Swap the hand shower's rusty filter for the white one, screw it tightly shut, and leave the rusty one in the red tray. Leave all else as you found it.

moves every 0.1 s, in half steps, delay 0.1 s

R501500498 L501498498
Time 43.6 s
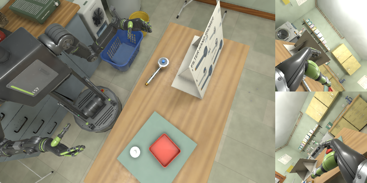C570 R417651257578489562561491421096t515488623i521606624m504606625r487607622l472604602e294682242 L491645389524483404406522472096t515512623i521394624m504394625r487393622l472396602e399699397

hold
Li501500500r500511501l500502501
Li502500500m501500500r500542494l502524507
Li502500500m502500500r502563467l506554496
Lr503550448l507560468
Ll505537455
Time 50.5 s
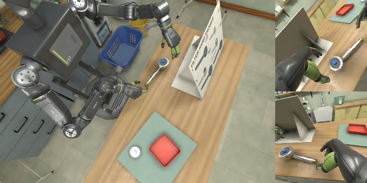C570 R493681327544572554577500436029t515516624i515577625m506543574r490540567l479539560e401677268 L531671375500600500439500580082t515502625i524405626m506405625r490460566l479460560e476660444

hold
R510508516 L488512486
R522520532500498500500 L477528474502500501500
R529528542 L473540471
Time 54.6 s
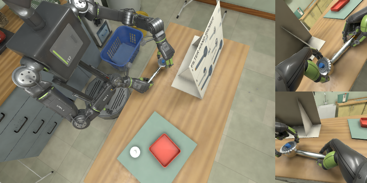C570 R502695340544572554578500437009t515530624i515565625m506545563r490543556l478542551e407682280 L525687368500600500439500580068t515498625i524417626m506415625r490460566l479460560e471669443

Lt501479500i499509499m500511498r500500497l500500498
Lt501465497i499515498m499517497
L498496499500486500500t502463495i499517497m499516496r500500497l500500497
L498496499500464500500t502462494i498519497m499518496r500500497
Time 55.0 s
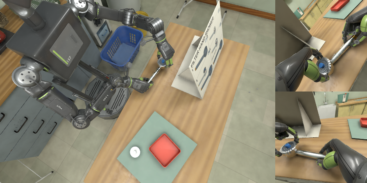C570 R502695340544572554578500437009t515530624i516565625m506545563r490543556l478542551e407682280 L525687368499600500438499579063t515496625i524419625m506418625r490460564l479460558e471669443

L498498499501440498500i498519497r500500497l501500498
L499498497501420498500r500500497l501499498
L499498497500410500500r500500497l501499498
L498498499500406500500
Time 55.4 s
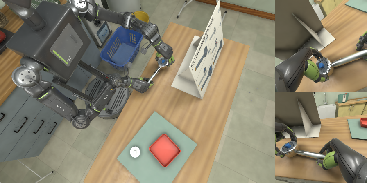C570 R502695340544572554578500437009t515530624i516565625m506545563r490543556l478542551e407682280 L525687368500600501408500539062t515495625i524419625m506418625r491460560l479460555e471672439

L498498499500406500500r500499497l500500498
L498498499500406500500
L497494489501424498500l500500498e529468448
L496496492502454501500e558416509
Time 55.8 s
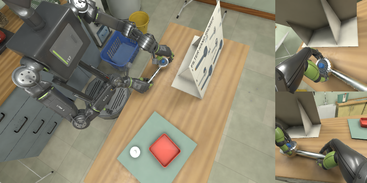C570 R502695340544572554578500437009t515531624i515565625m506545563r490543556l478542551e407682280 L526687368500600499405500470062t514495625i524419625m505418625r491459557l479459553e471675423

L497500503501472503500t505464495r499499499l500499499e550418528
L496500507499476502500e532442512
L495498503499478502500e524450503
L496498499500480500500r500498499l500499499e523450499
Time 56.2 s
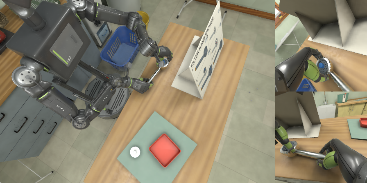C570 R502695340544572554578500437009t514531624i515565625m506545563r490543556l478542551e407682280 L526687368500600500414500449062t515495625i524419625m506418625r490459556l478459552e481660425

L498498499500480500500e520452496
L498498499500480500500e516460490
L498498499500480500500e514460488
Rt503509498i501490497 L497498497499474502500e514456483
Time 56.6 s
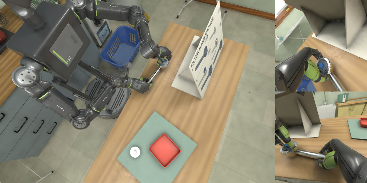C570 R502695340544572554578500437009t514531624i515565625m506545563r490543556l478542551e407682280 L526687368500600501423501436062t515495625i524419625m505418625r490457556l478458551e485650425

L496498499499460502500e516446469
L498498499500458500500e513444471
L498496499501476498500
hold
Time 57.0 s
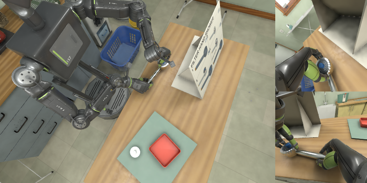C570 R502695340544572554578500437009t515530624i515565625m506545563r490543556l478542551e407682280 L526687368500600501441500419062t515495625i524419625m505418625r490457556l478458551e488638420

hold
L498498499500500500500t501478499i499512499m500511498
Lt500496500i500502500m500502500
Lt500502500i500498500m500498500
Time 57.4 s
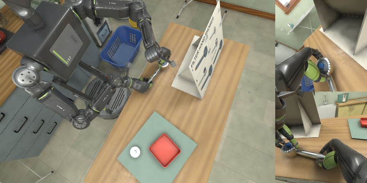C570 R502695340543572554578500437009t515530624i515564625m506545563r490543556l478542551e407682280 L526687368500600501443500418063t515496625i524418626m505418625r490457556l478458551e488638420

Lt500503500i500496500m500496500
L496498499t500507500i500489500m500489500r500501501l500501501
Lt500507500i500488500m500489500r500501502l501503503
Lt500501500i500493500m501493500r500502506l500501503
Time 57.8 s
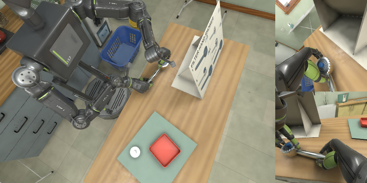C570 R502695340543572554578500438009t515530624i515564625m506545563r490543556l478542551e407682280 L526687368500600501443501418077t515501625i524410626m505409625r490458556l478458551e488638419

Lm501499500r500501504l501501505
Li500501500l500501504
Lr500502503l500500503
Lr500502503l500500502
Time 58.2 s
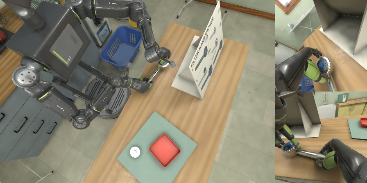C570 R502695340543572554578500437009t515530624i515564625m506545563r490543556l478542551e407682280 L526687368500600501443501418080t515501625i524406626m506406625r490459561l478460557e488638419

Lr500501503
L498498499500510500500r500500502l500500501e502486507
L498496499500534500500l500500501e504464526
L498496499500558500500r500499501e503456545
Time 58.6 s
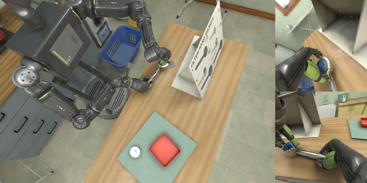C570 R502695340543572554578500437009t515530624i515564625m506545563r490543556l478542551e407682280 L526687368500600501441501420080t515501625i524406626m506406625r490461564l478460558e489637420

L498498499500580500500r500499501l501501501e497466564
L498498499500596500500
L496496499498600499500
L496496501498602499500
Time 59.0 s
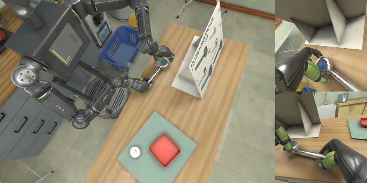C570 R502695340544572554578500437009t515530624i515564625m506545563r490543556l478542551e407682280 L526687368500600501403500475080t515501625i524406626m506406625r490460566l479461559e488629434

L496496499500600500500
L498496499500598500500
L498496499498590499500
L498498499498582499500
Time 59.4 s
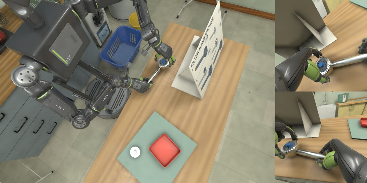C570 R502695340543572554578500437009t515530624i515564625m506545563r490543556l478542551e407682280 L525687368500600502412499547080t515501625i524406626m506406625r490460566l479461560e483628451

L498498499498576499500
L500496500498572499500
L500496500498570499500
L498496499498570499500
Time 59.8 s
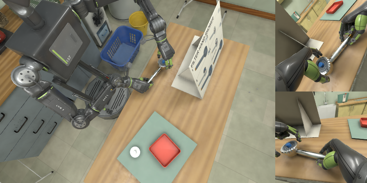C570 R502695340543572554578500437009t515530624i515564625m506545563r490543556l478542551e407682280 L525687368500600501452499588080t515501625i524406626m506406625r490460566l479461560e481628456

L498496499500572500500
L496498499500574500500
L496498499500586500500
L496500499501598498500
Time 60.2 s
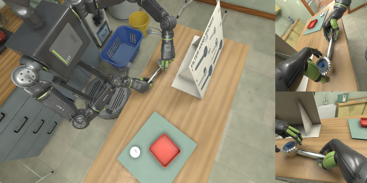C570 R502695340543572554578500437009t515530624i515564625m506545563r490543556l478542551e407682280 L525687368500600501507499600080t515501625i524406626m506406625r490460566l479461560e482632451

L496500499501600498500
L496498501500598500500
L496496501502584501500
L496496499503562499500
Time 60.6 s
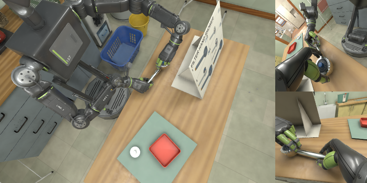C570 R503695340543572554578500437009t515530624i515564625m506545563r490543556l478542551e407682280 L525687368499600499572501569080t515501625i524406626m506406625r490460566l479461560e488635431

L496496501503534499500
hold
L497498501
hold
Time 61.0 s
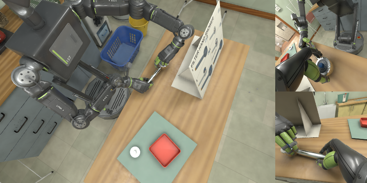C570 R502695340543572554578500438009t515530624i515564625m506545563r490543556l478542551e407682280 L525687368499600500586501552080t515501625i524406626m506406625r490460566l479461560e489634421

hold
Lm500501500
Lt500497500i500504500m500505500
hold
Lt500497500i500504500m500505500
Lt500497500i500504500m500505500
